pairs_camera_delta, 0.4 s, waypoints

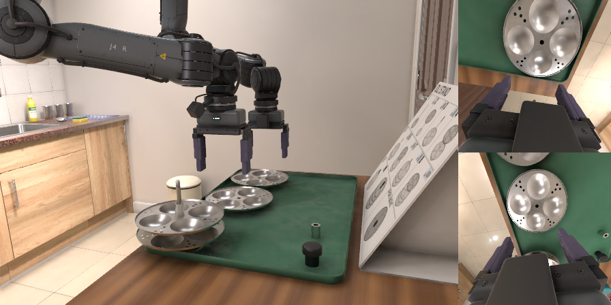R -13 30 784, 3 98 22, 93 5 -36, 94. L 110 0 1055, 4 97 22, -93 -4 36, 94. Base. Camera 308, -4 -97 -22

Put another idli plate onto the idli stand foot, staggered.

R: position x=+51 y=+4 z=+102 rotation rx=+0.4 ry=+0.0 rz=-0.2 | L: position x=+0 y=+0 z=+0 | base forward=+0 left=+0 turn_left=+0.0
